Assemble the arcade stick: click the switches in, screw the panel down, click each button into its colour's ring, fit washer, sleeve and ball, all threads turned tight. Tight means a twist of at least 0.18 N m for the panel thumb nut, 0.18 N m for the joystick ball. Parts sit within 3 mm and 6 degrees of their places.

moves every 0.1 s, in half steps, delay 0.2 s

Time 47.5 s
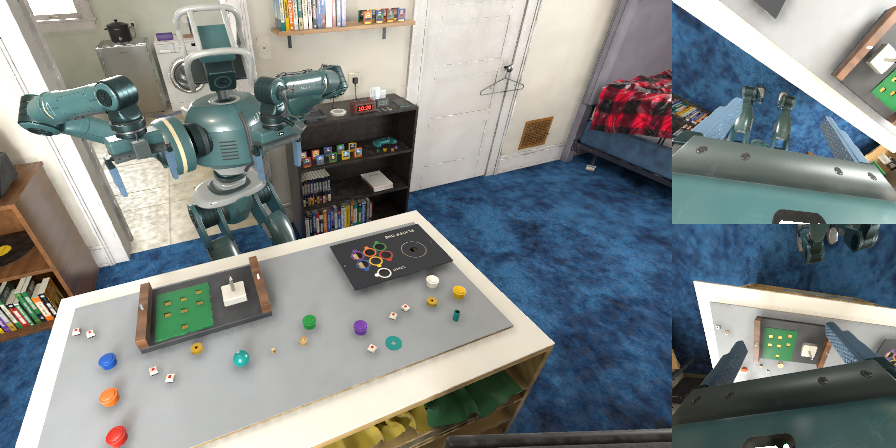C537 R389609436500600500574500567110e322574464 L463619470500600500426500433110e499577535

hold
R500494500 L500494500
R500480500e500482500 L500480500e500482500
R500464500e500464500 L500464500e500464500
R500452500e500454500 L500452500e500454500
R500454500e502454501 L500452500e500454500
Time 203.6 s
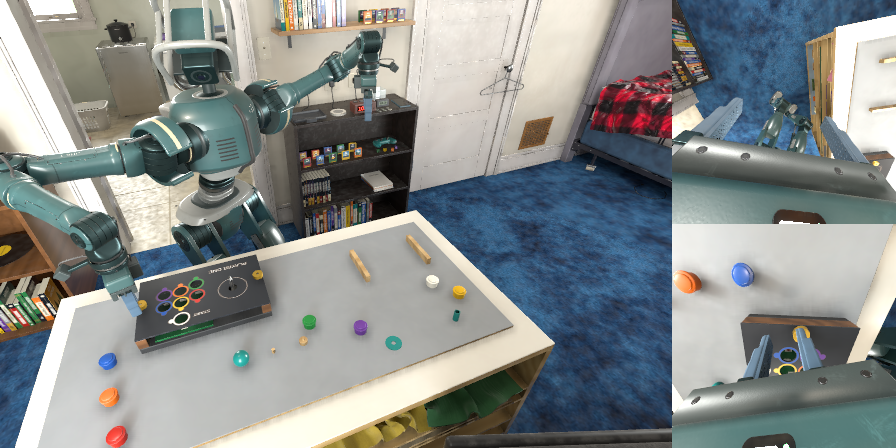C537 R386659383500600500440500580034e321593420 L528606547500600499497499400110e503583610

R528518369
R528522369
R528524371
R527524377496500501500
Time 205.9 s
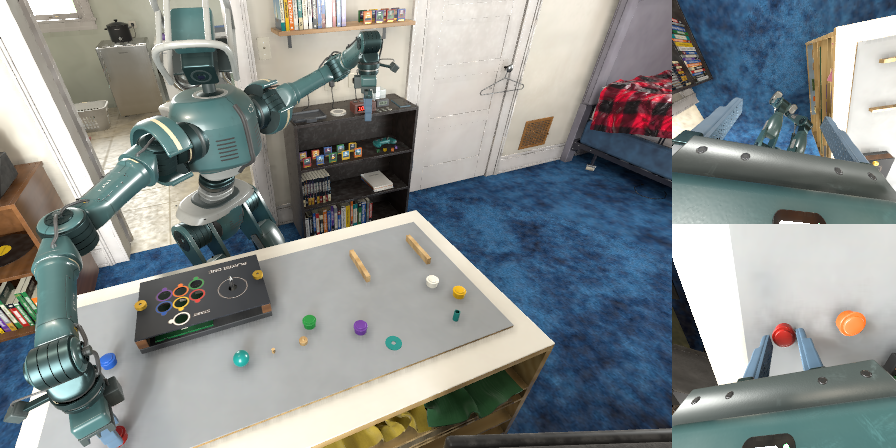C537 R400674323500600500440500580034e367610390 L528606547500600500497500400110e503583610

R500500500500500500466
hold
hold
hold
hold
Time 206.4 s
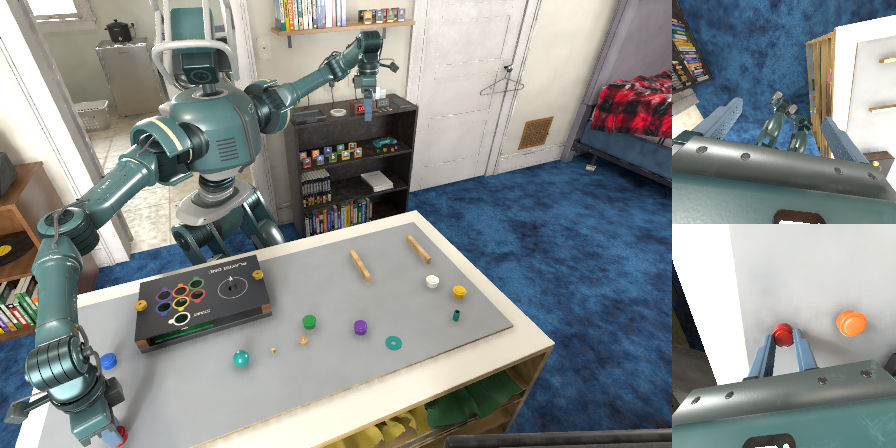C537 R400674323500600500440500580024e367610390 L528606547500600500497500400110e503583610

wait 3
R500490500
R500480500
R500474500
R500474500
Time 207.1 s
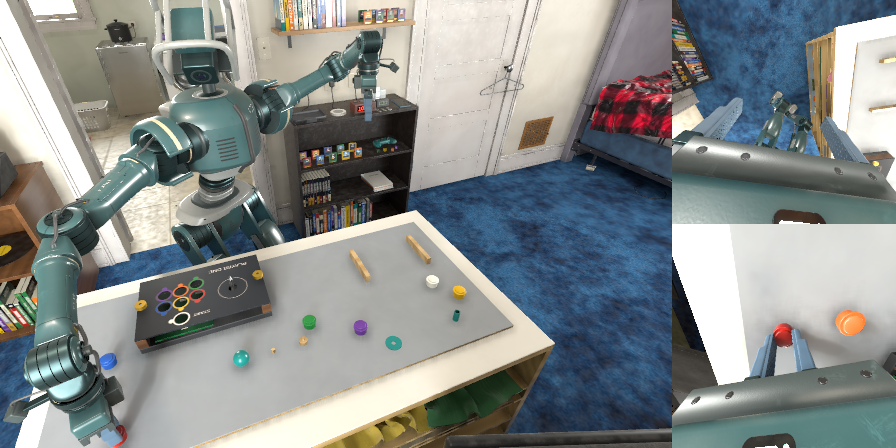C537 R400673323500600500440500580023e367610390 L528606547500600500497500400110e503583610

R500484500
hold
hold
hold
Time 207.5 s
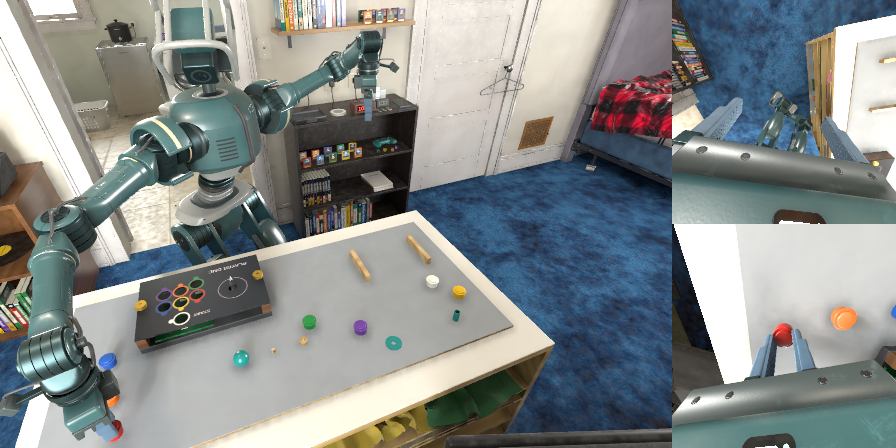C537 R400668323500600500440500580023e366608390 L528606547500600500497500400110e503583610

B503504500
B508511500
B515519500
B520525499
B523530499
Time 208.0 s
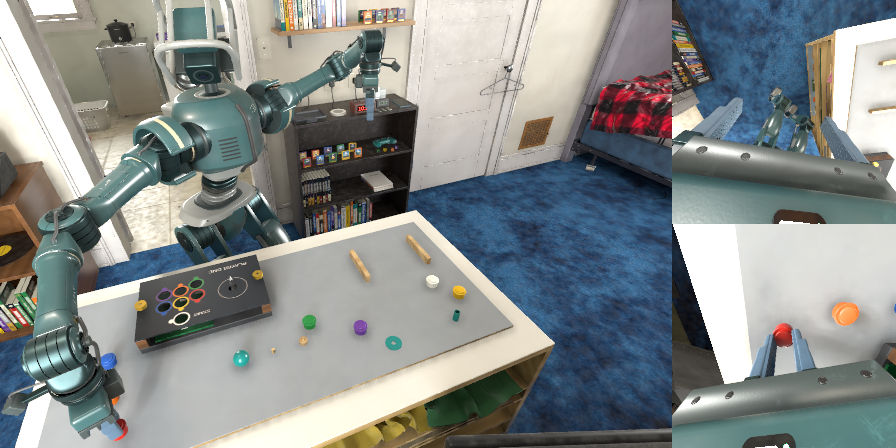C537 R403669324500600500440500580023e368608391 L531606548501600500497500400110e505583610

B525533499
B526534500
B525532499
B521528499
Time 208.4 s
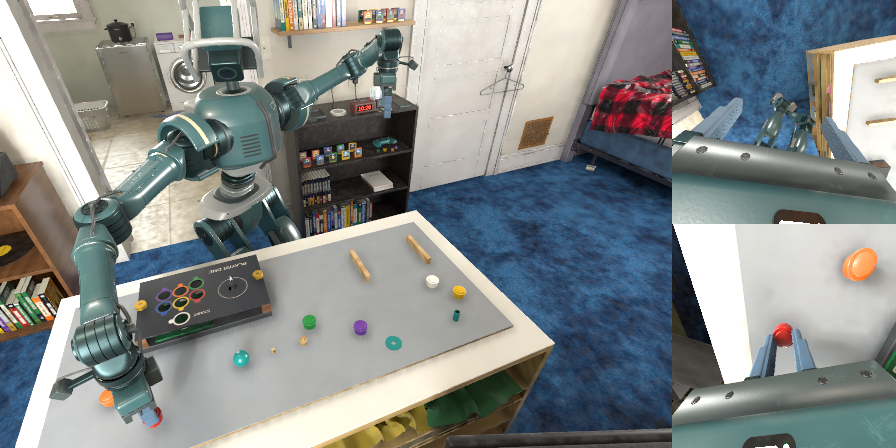C537 R417668330500600500441500580023e382608396 L546606553500600500497500400110e519583615

B517522499
B512515500
B506508500
hold
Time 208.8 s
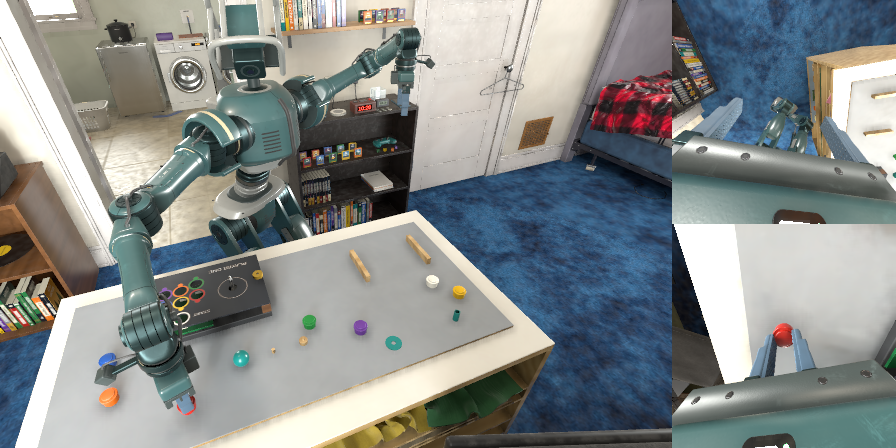C537 R429668334499600500441500581023e396608402 L559606558500600499497499400110e534583621

hold
hold
hold
hold
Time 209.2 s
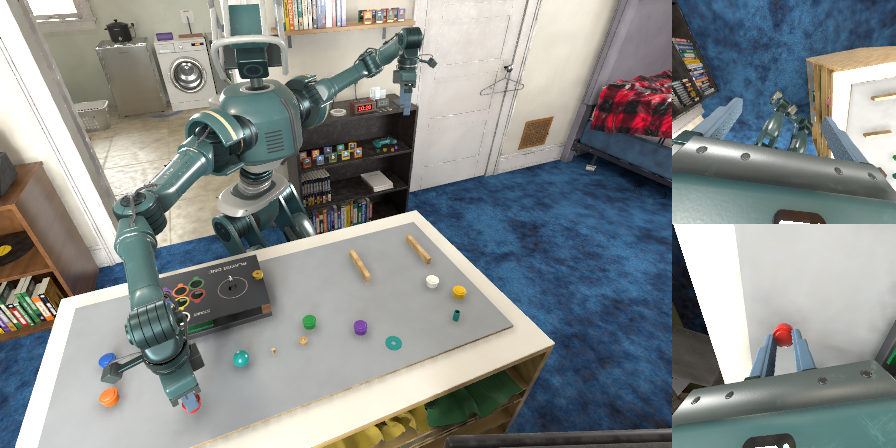C537 R431668335500600500441500581023e398608403 L560606558500600500497500400110e536583622

hold
R496496512500494500500
R494490527500488500500
R486482550500482500500
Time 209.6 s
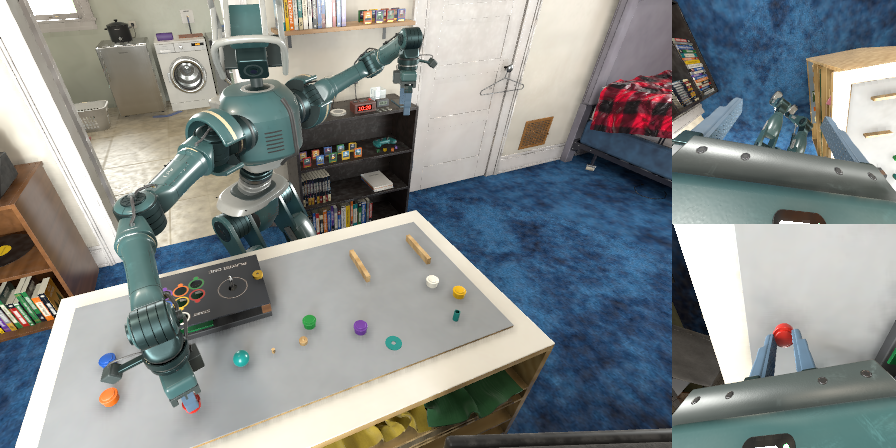C537 R431668335500600500441500581023e398608403 L561606558500600500497500400110e536583621

R482474572502480498500
R477466593502478498500
R472462609502478500500
R469460616502476500500
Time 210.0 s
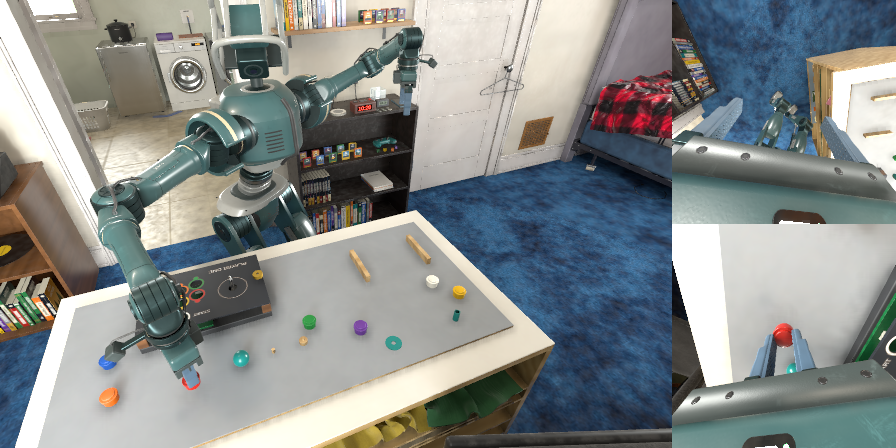C537 R428664347500600499431500572023e386605407 L561606558500600500497500400110e536583622

R468464620502476500500
R468476622502476500500
R468488622502476500500e432474570
R471498615504476499500e440480569
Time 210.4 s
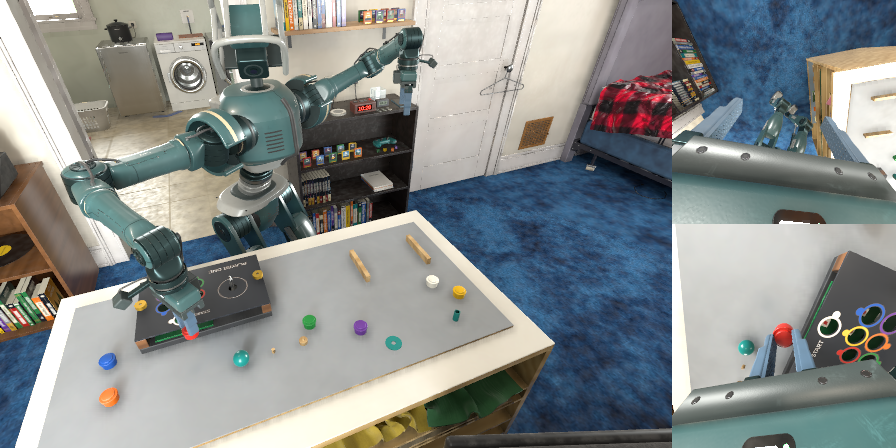C537 R422657371500600499419500559023e367597418 L561606558500600500497500400110e536583621

R473502601502478498500e453482563
R479506582502482500500e463486553
R483508564502484500500
R492514537
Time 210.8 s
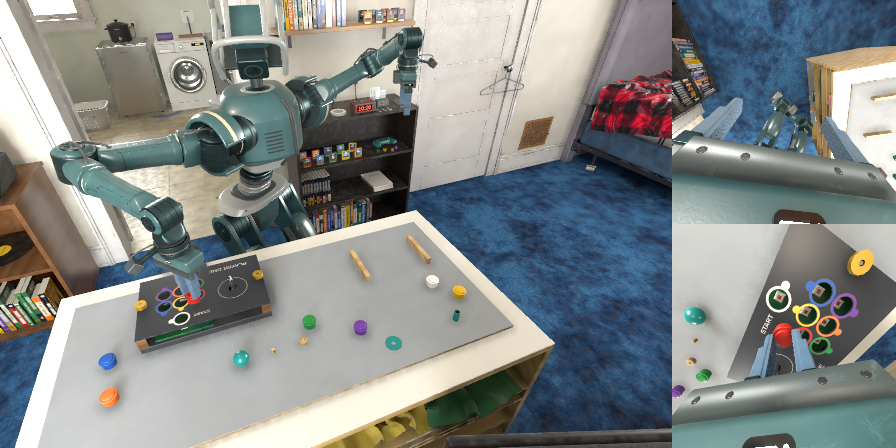C537 R416656393500600499411500545023e354592433 L561606558500600500497500400110e536583621

R495518515
R497514504
hold
hold
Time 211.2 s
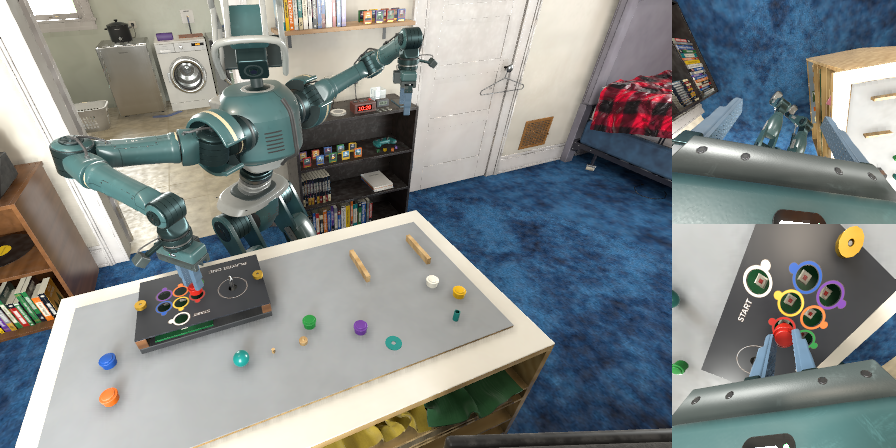C537 R414659400500600500408500540023e351590438 L561606558500600500497500400110e536583621

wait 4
R500502498
R502504498
R500506498
R500508498
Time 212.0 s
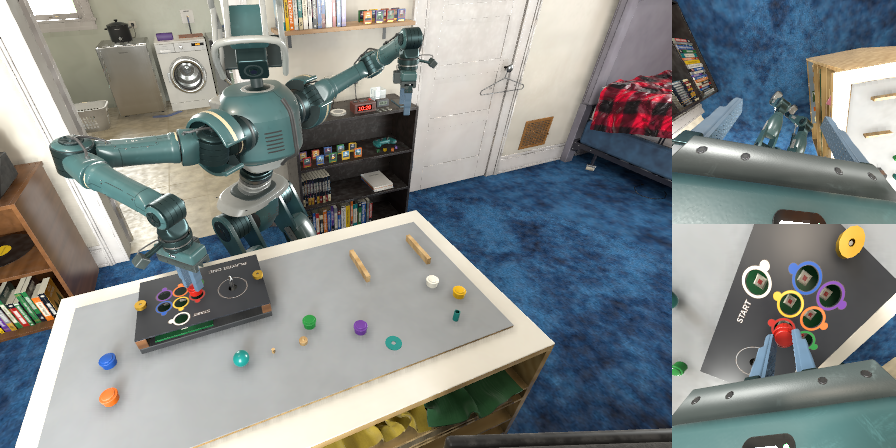C537 R414660400500600500408500540023e351590438 L561606558500600500497500400110e536583621

R500510498
R500510500
R500510500
R500512500
